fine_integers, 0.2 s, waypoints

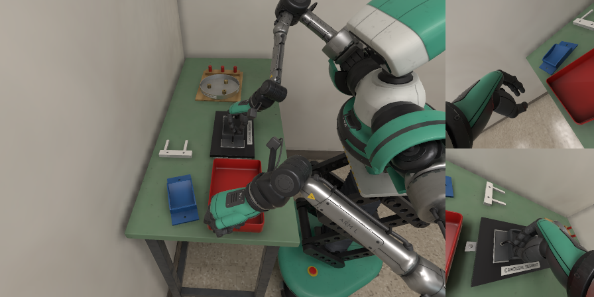R 457 -98 73, 4 -2 -100, 89 -46 5, 0, tips 15 38 124, 24 53 125, 6 53 125, -10 43 56, -22 41 51. L 464 332 168, 0 0 -100, -100 1 0, 21, tips 15 -29 124, 24 -65 125, 6 -64 125, -10 -40 66, -22 -39 60. Base. Camera 448 622 695, 6 -70 -71, -100 -7 -2
45691,-9753,7340,26516,16107,377,0,1490,3807,12437,2372,5324,12523,639,5287,12548,-1028,4301,5582,-2209,4141,5085,46404,33196,16844,-22107,22293,66,2094,1512,-2862,12431,2382,-6461,12519,583,-6450,12542,-965,-3972,6595,-2170,-3869,5993,0,0,0

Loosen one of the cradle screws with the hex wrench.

46396,-10005,7296,24578,19024,485,0,1538,5389,11815,2214,4648,12257,556,4460,12096,-1041,4324,5558,-2173,4139,5081,46404,33197,16857,-22104,22286,75,2078,1526,-2873,12432,2380,-6385,12521,585,-6473,12545,-970,-3977,6580,-2157,-3869,5985,9,2,1
